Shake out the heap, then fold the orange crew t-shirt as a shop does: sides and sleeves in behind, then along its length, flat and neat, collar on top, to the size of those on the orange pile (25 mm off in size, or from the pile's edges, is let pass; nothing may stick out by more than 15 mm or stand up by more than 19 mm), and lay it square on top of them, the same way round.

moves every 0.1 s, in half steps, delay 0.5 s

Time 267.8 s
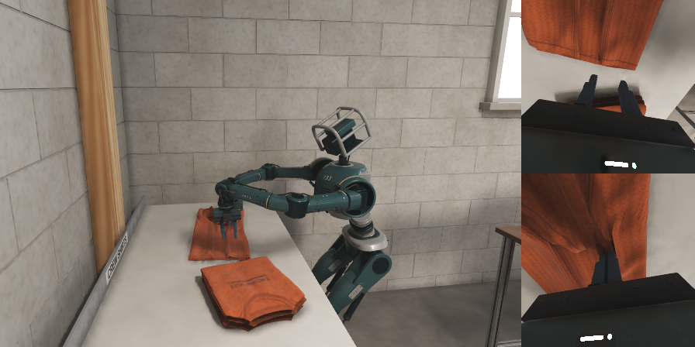C513 R460677707495600500599505510002e509621766 L465657616509600500599491507039e531612590

R520470503
R520470503e505482513
R519470502e505482513
R519472502e506484512
R523480502
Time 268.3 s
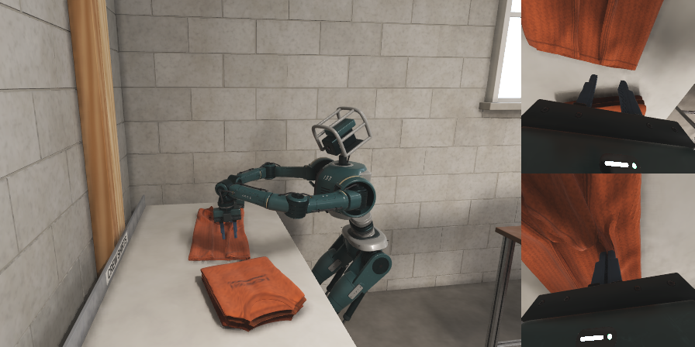C513 R463673707495600500599505511002e510619768 L465657616509600500599491507039e531612590

R529488503
R531490504
R533492503
R533492503
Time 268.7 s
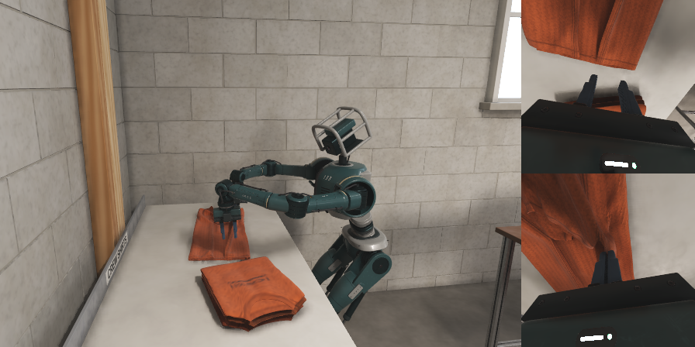C513 R467667708495600500599505510002e511616771 L465657616509600500599491507039e531612590

R531492504
R531492504
R530492502
R519494502
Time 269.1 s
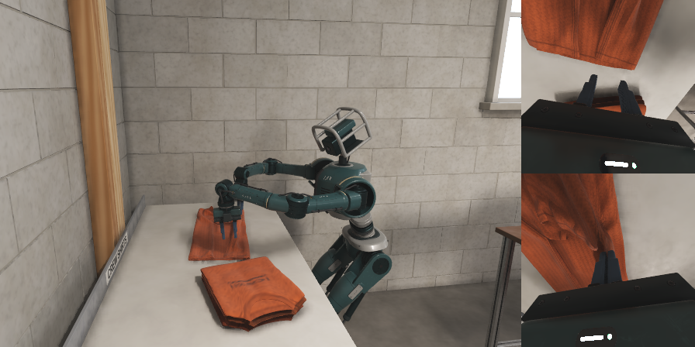C513 R472663708495600500599505510002e512614774 L465657616509600500599491507039e531613590

hold
hold
hold
hold
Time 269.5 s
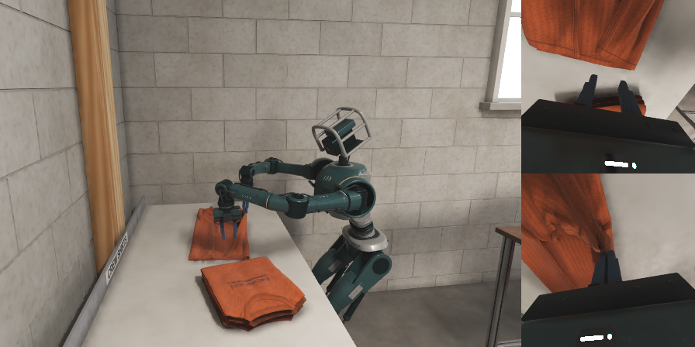C513 R479662709495600500599505510002e514614777 L465657616509600500599491507039e531613590

hold
L493512513502510504500
R502502499498500501500 L485524528501522506500
L482532536500526509500
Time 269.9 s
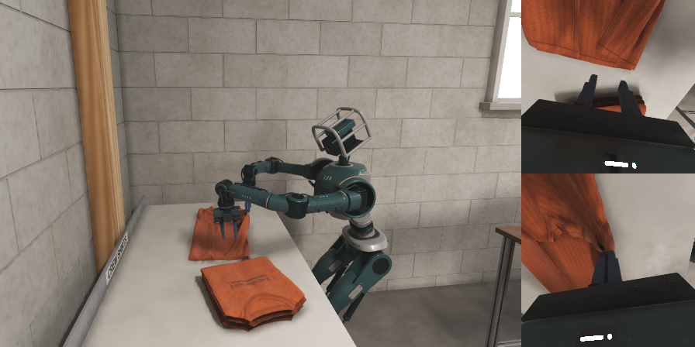C513 R482661709495600500599505510002e514614778 L465657616509600500599491507039e531613590

R500500500 L483530533500524509497
L483530533500524509500
L483528533499524507500
L490516521500516504500
hold
